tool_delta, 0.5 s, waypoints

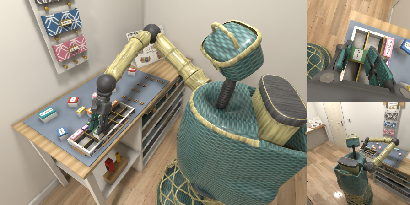R -262 654 550, -24 88 -41, -86 0 50, 41. Base. Camera 768, 2 66 75, 100 -3 0

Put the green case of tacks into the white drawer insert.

R496500502500500500495 B500500500
